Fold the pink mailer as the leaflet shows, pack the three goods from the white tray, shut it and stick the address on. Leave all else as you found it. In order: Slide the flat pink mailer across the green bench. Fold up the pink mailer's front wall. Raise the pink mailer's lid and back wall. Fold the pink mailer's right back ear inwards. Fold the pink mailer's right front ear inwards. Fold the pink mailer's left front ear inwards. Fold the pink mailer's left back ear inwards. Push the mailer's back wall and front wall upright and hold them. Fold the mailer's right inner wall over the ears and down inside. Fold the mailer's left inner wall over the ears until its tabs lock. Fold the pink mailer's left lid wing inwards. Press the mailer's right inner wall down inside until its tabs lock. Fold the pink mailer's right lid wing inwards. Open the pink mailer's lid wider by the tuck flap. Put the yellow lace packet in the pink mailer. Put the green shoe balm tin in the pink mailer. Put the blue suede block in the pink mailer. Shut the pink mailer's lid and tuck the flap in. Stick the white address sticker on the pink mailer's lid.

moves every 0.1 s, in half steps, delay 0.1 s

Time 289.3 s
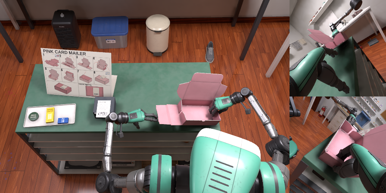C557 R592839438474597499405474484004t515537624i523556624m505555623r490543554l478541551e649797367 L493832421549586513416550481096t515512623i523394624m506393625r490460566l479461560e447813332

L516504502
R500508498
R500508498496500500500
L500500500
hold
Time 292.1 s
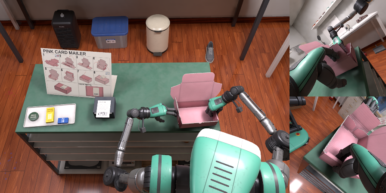C557 R589839438504600502401504484004t516536624i523555623m505554622r490544555l478541551e648791371 L524823425556582513420557481067t515494624i523412625m507412625r490459566l479461560e454818340

L553500510499500508500m500497500e507496527
L545510509499500510500m500501500
L539518509497500512500m500501500
L532528506497500512500i501495500m500502500
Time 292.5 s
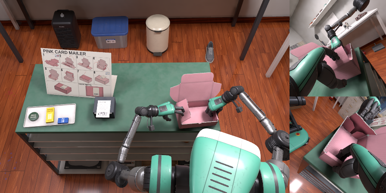C557 R589839438504600502401504484004t516536624i523555623m505554622r490544556l478541551e648791371 L534823427551585512417553481067t515495624i523416625m507410625r490459566l479461560e456818346

L524532505497500512500t500497500i501499500m500503500
L518530504496500514500t500496500i500502500m500501500
R502520498 L515524506496498516500t500490500i499507500m500502500r500500499l500500499
L511518505496500518500t501481499i499512500m500508500r500500497l501500497
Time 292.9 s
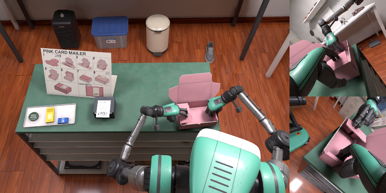C557 R589839438505600502402505483004t516536624i523554623m505554622r490544556l478541551e648791371 L538829427544589510413545480063t515492624i524414625m506412625r490459566l479461560e458818349

L507512505496500518500t501480498i499512499m500510499
L506510505496500520500t501486498r500500497
L506512505496500520500t499509501i501499500m500502501r500500502l500500502
L506510505496500522500t499514502i501496501r500500502l500500502
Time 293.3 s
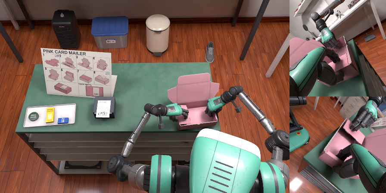C557 R589839438505600503402506483004t516535624i523554623m505553622r490544556l478541551e647791371 L539831427532594508408533479037t516474623i523424625m506421624r490460562l479461557e458816353

L506510505496500522500t499512501i501498501m500502501
L506510503494500519500t500503500m500503501r500500502l500500501
L506512503494500521500t500497500i500503500m500500501
L508514503493500527500t501493500m500502500r500500501
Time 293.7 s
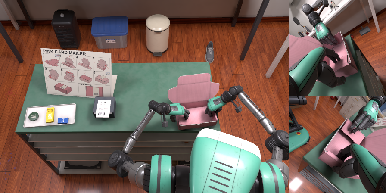C557 R589839438505600503402506483004t516535624i523554623m505553622r490544556l478541551e647791371 L540832428519598504404520478049t515486624i524421626m506422625r490460565l479461559e460814358

L507516505492500535500t501491499i499503499m500503499r500500498l500500498
L507514505492498537500r500500497
L505512507492500537500
L501510508492504531500r500500498l501499499
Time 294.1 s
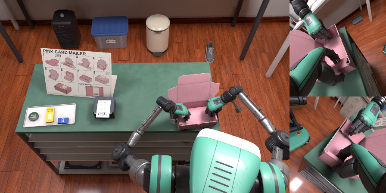C557 R589839438505600503402506483004t516535624i523554623m505553622r490544556l478541551e647791371 L540835428496600499403496477038t516477624i523425625m507423625r490460564l478461558e464811365

L497508510495508524500l501499499
L495506509496512520500
L495506509496512516500
L497504510499508510500t500497500i500503500m500504500
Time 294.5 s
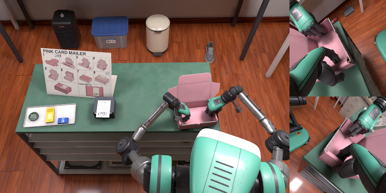C557 R589839438505600502402505483004t516535624i523554623m505554622r490544556l478541551e647791371 L539836429479598497404479484038t516476623i523424625m507423625r490460562l479460557e469808372

L499504506500502504500
hold
L500502502t500498500i500503500m499504500
Lt499498500i500503500
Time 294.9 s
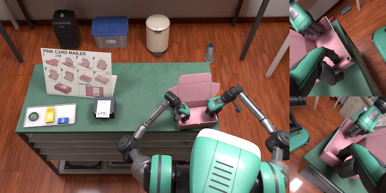C557 R589839438505600502402505483004t516535624i523554623m505554622r490544556l478541551e648791371 L539837430476597497404476486033t516474623i523426625m507426625r490460562l479460556e470807374

L500500502500502500500i500503500
L500496502500504500500t500498500i500504500m500504499
L500494502t500498500
Lt500498500i500504500m500504499
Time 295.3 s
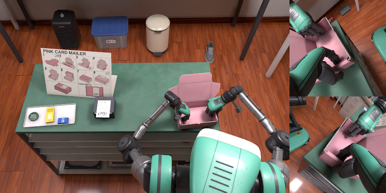C557 R589839438505600502402505483004t516536624i523554623m505554622r490544556l478541551e648791371 L539836430476597497404476488029t515472623i523428625m506428625r490460562l479460556e470806374

Lt500498500
Lt500498500i500504500m500504500
Li500504500
Lt500498499i500505499m500504499
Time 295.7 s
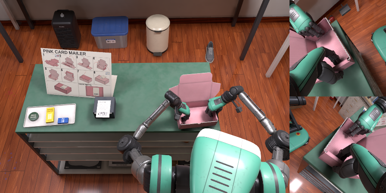C557 R589839438504600502401505483004t516536624i523554623m505554622r490544556l478541551e648791371 L539836430476597497404476488025t516469623i524429626m506430625r490460562l479460556e470806374

R504520498496502500500 Lt500498500i500505499m500504499
Lt500498500m500504499
hold
Lt500498499i499504499m500504499
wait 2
Lt500498500
hold
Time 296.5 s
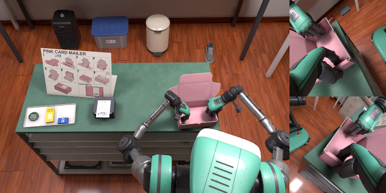C557 R589839438505600502401505484004t516536624i523555623m505554622r490544556l478541551e648791371 L539836430476597497404476488021t516468623i523432625m506432625r490460562l479460556e470806374

hold
Lt500499500i500502500m500502500
Lt500500499i501500500m500501500
Lt500501500i500499500m500499500
Lt500502500i500498500m500498500
Lt500503500i499498500m500498500
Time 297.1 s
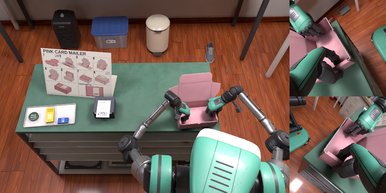C557 R589839438505600502401505484004t516536624i523554623m505554622r490544556l478541551e648791371 L539836430476597497404476488023t516468623i524430625m506430625r490460562l479460556e470806374

hold
hold
Lm500500499
hold
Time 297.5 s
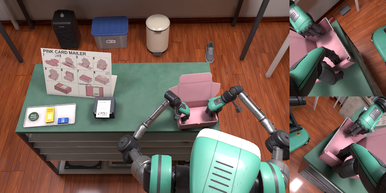C557 R589839438505600502401505484004t516536624i523554623m505554622r490544556l478541551e647791371 L539836429476597497404476488028t516471623i523428625m506428625r490460562l479460556e470806374

L502498502
Lt499500502m500499501r500500504l500501503
L502498502
Lt500499501
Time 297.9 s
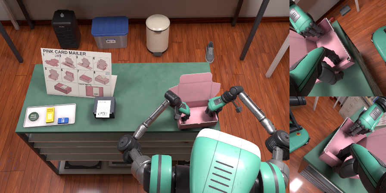C557 R589839438505600502401505484004t516536624i523555623m505554622r490544556l478541551e648791371 L539835429476597497404476488029t515471624i523428625m506427625r490460564l479461558e470806374

Lt500496500
Lt500495500
hold
Lt500496500
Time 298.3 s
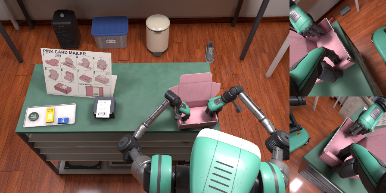C557 R589839438505600502401505484004t516536624i523554623m505554622r490544556l478541551e648791371 L539835429476597497404476488026t515468625i523427626m506427626r490460566l479461559e470806375

Lt501494498i500504499m500504499
Lt502483494i499510498m500510497r500500497l500500498
Lt503473488i499515496m499515495
Lt503472487i499514496m499513495l501500497
Lt503471487i499512497m499512496r500500497
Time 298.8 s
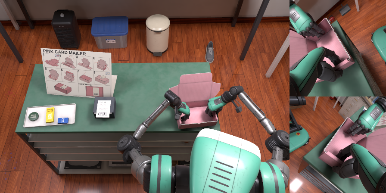C557 R589839438505600502401505484004t516536624i523554623m505554622r490544556l478541551e648791371 L539835429476597497404476488017t515465624i523432625m506432624r490459564l479461558e470806374

Ll501499497
Lm500509497r500500497
Lm500506498l500500498
Li499507498r500499497l500500498
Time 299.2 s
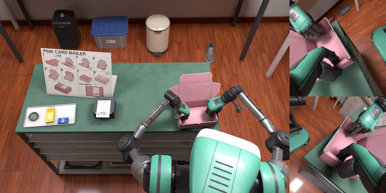C557 R589839438505600502401505484004t516536624i523554623m505554622r490544556l478541551e648791371 L538835429476597497404476488010t515462623i523437624m506437623r490459560l479460555e470806374

Ll500500498
Lr499499497l500499498
hold
Lt503476488r499499498l500499499
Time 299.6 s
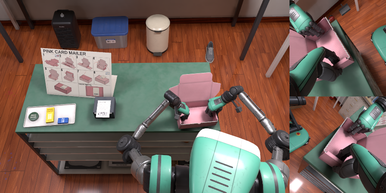C557 R589839438505600502401505484004t516536624i523554623m505554622r490544556l478541551e648791371 L538835429476597497404476488008t515460623i523438624m506437623r490458557l479460552e470806374

Lr500499499l500499499
Lt501488495i500503499m500502499
Lt500501500i500501500m500501500r500501501l500501501
Lt501495499i501500501m500500501r500503509l501502508
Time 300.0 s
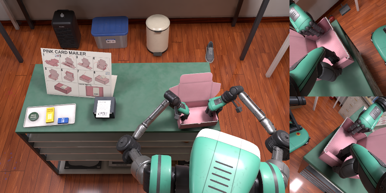C557 R589839438505600502401505484004t516536624i523554623m505554622r490544556l478541551e648791371 L538835429476597497404476488007t515460623i523438624m506438623r490457556l478459551e470806374

Lt502482493i500504499m500505499r500502506l501502505
Lt504472487i499509497m500509496r500500502l501500501
Lm500509496r500499497
Lt504472487i499508497m500508497
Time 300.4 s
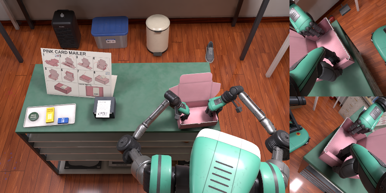C557 R589839438505600502401505484004t516536624i523554623m505554622r490544556l478541551e648791371 L538835429476597497404476488005t515461623i523441623m506441622r490459561l479460555e470806374

Lr500499497l500499498
Lt503473487l500499498
Lr500499498l500499498
Lr500499498l500499498
hold
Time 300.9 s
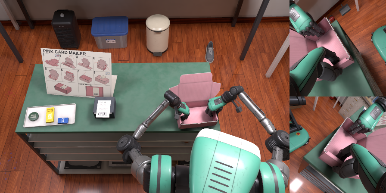C557 R589839438505600502401505484004t516536624i523554623m505554622r490544556l478541551e648791371 L538835430476597497404476488004t515461623i523441623m507441623r490457557l478459552e470806374

hold
hold
L502504500501502488500t502479491i499504499m499505498
L498508500503502474500t502483494i500502500m499502500
L496512500502500464500t501487495i500500501m499501500
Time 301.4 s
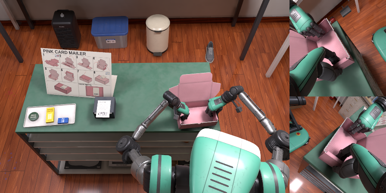C557 R589839438505600502401505484004t516535624i523554623m505554622r490544556l478541551e648791371 L538835429481598498403481488004t515461623i523441623m506441623r490457556l478458551e469806374

R502520498 L496512500502500466500t501489496m500501500
L498514502502500478500t501492497i500500499m500501500
L502516502t501493498m500500499
L504520502t501493498i500499500
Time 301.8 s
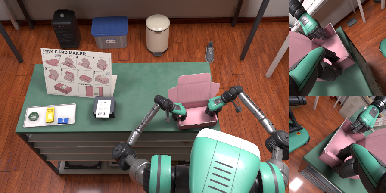C557 R589839438505600502402506483004t516535624i523554623m505553622r490544556l478541551e647791371 L538837429500600501401500488006t515461623i523440624m506440624r490456556l478458551e464810366

L502524500t501493498m500499500
L500530500t501493498i500499501
L500534500
L500540500t500493498i500499500
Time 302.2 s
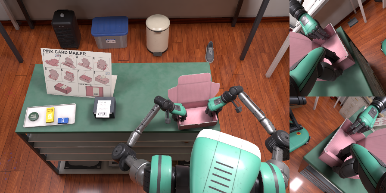C557 R589839438505600502402506483004t516535624i523554623m505554622r490544556l478541551e647791371 L538838430500600503401500488009t515463624i523439625m506439624r490456555l478458551e464810366

L498544500t500493498
L498544500r500501502
Lm500499500l501500501
Lr500500503
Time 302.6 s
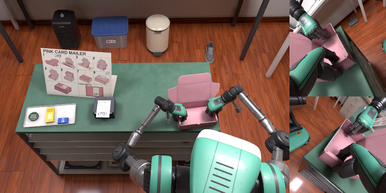C557 R589839438505600502402506483004t516535624i523554623m505554622r490544556l478541551e647791372 L539839430500600504401501488012t516465625i523438624m506439624r490457553l478458551e464811365

hold
Lr500500504
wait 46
R502516500 L496532500t500488497i500501500m500501500r499501505l500501501
R500512500 L498522500t501479492i499506498m500506498
R500506502 L500512502t503470486i499511496m500510495
R498502502 L502506504492500499500t503469486m500510496r500500503l501500500
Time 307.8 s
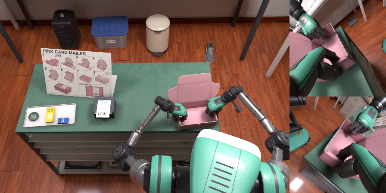C557 R589839438506600502402506483004t516535624i523554623m505554622r490544556l478541551e647791372 L538838430500600504401500488009t515464625i523439624m506440623r490457554l478459552e464811366

R500502500498510504500 L502506514494506499500t504469486i499507498l501499499
R500502498498516504500 L503506525494512497500
R502504496498518502500 L505506529494516497500r500500501
R503504494498518502500 L507506529496516500500l500500499
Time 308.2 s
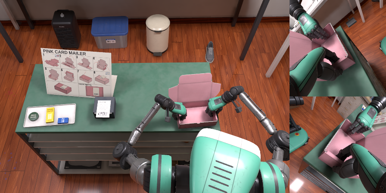C557 R589839438505600501401505489004t516535624i523555624m505554623r490544556l478541551e649791370 L538838432499600502400499493004t515462624i523443623m506443622r490457555l478458552e466810368

R501504494500520502500 L507506529496518500500
R501504494500518502500 L505506527496516500500
R498504496498512502500 L504506517496510498500
hold
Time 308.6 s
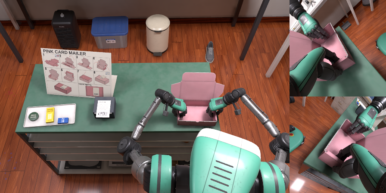C557 R590839437505600501400505501004t516535624i523555624m505554623r490544556l478541551e652792368 L539838438499600502400499505004t515463624i522443623m506443622r490457555l478458551e471808374

hold
R498502500t503527489i499493497m500494497l500501500 L504512500
R498500500t502518493i499496498m500496498 L504516500
R498498500t501506498i500499499m500499499l501500500 Lt504469485
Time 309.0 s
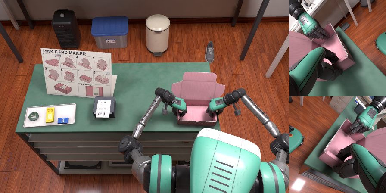C557 R590839437505600500400505503004t516535624i523555624m505554623r490544556l478542551e653792367 L539838438500600502400500507004t515463624i522444623m506444622r490457554l478458551e472808374

R498498500t500499500i500501500m500501500l500499500
R498498500t500499500i500501500m500501500
R500498500
R500496502t501501499i500501500m500501500r500501500
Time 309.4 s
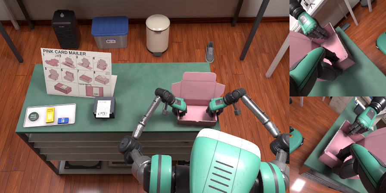C557 R590838437505600500400505503009t515532625i523556624m505555623r490544556l477541551e653792367 L539838438500600502400500507004t515463624i522444623m506444622r490457554l478458551e472808374

R500492502t501499499i500503500m500503500
R500468502t501492499i501511501m500511501r500499502l501500501
R502442502t500496499i501506501m500506501r500499502
R496432502500506500500t500493500i501510502m501510502r500498504l501499505e509470505
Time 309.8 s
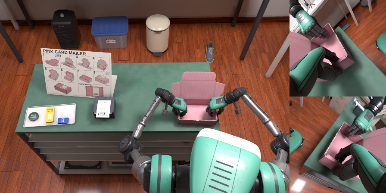C557 R590834437504600500400504503020t516528624i523562624m505561623r490544557l478541551e653791368 L539838438500600502400500507004t515462624i523443623m506443622r490457554l478458551e472808374

R488442501500512500500t500491500i500512501m501512501r500497506l501499504
R482462498500522498500t500492501r500498506l501498504
R480480500498532498500i500506500m500507501r499500503l500499504
R476490499498538498500t500499500r500500502l500500504
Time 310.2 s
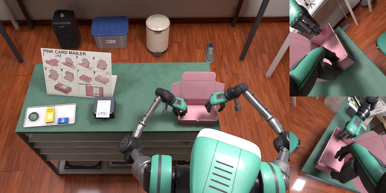C557 R587823436505600499401505514041t515519624i524575625m506574625r490541563l479539556e655786368 L539838438500600502400500507004t515462624i523443623m506443622r490457554l478458551e472807374

R474492501498538498500r500500502
R472494501500536496500
R472496501498536496500r500499501
R470498501498538498500r500499501
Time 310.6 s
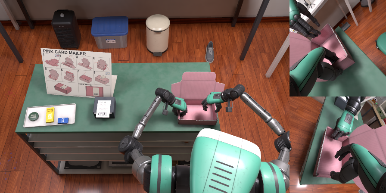C557 R582821436507600497408507539042t515519624i524575625m506575626r490541565l478539559e655786368 L539838438500600502400500507004t515462624i523443623m506443622r490457554l478458551e472808374

R472500501498538498500 Lt504472487m499506498
R472506501498538498500 L500510500t503474488i499505498m499504498
R472510503498538498500 L500506500t502481493i500504499m500503499r500500501
R471512507498538498500e484496514 L500502500t501493498i500501499m500501499
